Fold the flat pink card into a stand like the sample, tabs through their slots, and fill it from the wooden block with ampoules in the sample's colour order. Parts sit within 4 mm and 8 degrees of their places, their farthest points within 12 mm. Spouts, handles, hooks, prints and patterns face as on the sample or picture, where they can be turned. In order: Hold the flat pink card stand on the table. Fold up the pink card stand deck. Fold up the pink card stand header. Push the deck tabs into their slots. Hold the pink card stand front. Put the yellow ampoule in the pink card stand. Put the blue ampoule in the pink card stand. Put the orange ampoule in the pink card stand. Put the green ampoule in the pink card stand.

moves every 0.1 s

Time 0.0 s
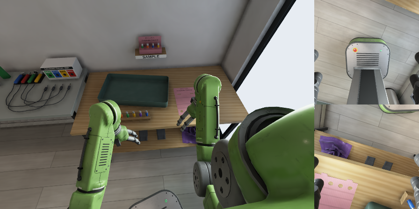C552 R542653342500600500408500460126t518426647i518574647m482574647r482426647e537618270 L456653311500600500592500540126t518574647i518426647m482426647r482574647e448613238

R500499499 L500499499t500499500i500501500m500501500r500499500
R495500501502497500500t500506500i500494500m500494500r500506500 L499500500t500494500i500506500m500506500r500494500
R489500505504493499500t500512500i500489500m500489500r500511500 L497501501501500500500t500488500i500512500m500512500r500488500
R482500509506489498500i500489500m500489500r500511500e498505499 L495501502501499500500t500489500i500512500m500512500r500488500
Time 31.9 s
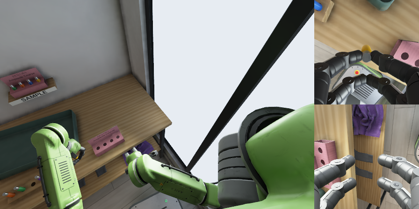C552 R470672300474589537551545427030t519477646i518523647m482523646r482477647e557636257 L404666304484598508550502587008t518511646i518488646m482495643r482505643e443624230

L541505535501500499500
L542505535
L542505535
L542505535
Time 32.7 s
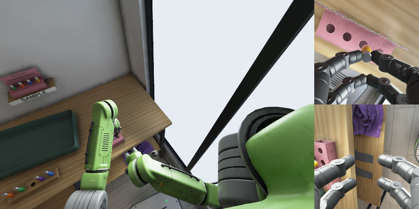C552 R470672300474589537551545427030t519477646i518523647m482523646r482477647e557636256 L439671334484598508551501586008t518511646i518488646m482495643r482505643e447624252

L522502517501500499500
L511500508
L503499502
hold
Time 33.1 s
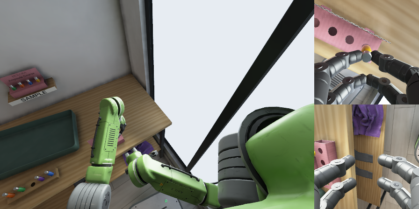C552 R470672300474589537551545427030t519477646i518523647m482523646r482477647e557636256 L443671337485598508550501586008t518511646i518488646m482495643r482505643e448624256

hold
hold
hold
L499500499
L499500498
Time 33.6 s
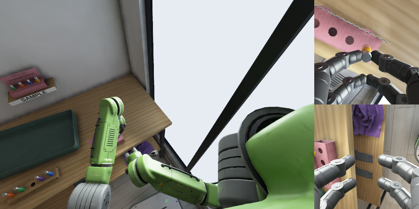C552 R470672300474589537551545426030t519477646i518523647m482523646r482477647e557636256 L443671337485599508550500586008t518511646i518488646m482495643r482505643e448624256

hold
hold
hold
L501503499
L502508499
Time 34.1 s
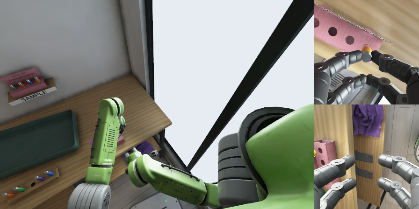C552 R470672300474589537551545427030t519477646i518523647m482523646r482477647e558636257 L443673337485599508550500586008t518511646i518488646m482495643r482505643e448624256

L502513499
L500516499
L500519499
L500519499
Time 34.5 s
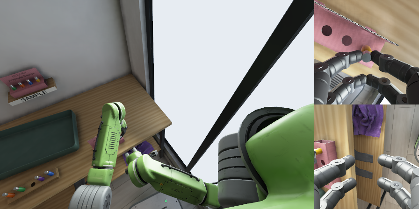C552 R470672300474589537551545427030t519477646i518523647m482523646r482477647e557636257 L443680337485599508550500586008t518511646i518488646m482495643r482505643e448627255

L500517499
L500514499
L500508499
L500502499
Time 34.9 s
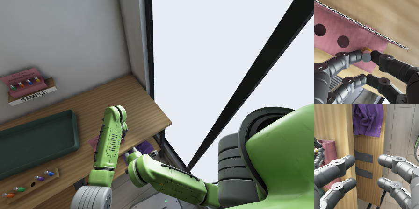C552 R470672300474589537551545427030t519477646i518523647m482523646r482477647e558636256 L443685337485599508550500586008t518511646i518488646m482495643r482505643e448628255

hold
hold
Lt500488494i500517493m500511495r500489495
Lt500496498i500506498m500504498r500496498
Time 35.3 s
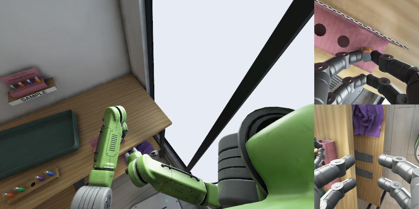C552 R470672300474589537551545427030t519477646i518523647m482523646r482477647e558636257 L443685337485599509550500586008t518511646i518487646m482494644r482506643e448629255

Lt500501500i500499500m500499500r500501500
Lt500501500i500499500m500499500r500501500
Lt500502500i500498500m500498500r500502500
Lt500502500i500498500m500498500r500502500
Lt500504500i500496500m500497500r500503500
Li500497500m500496500r500504500
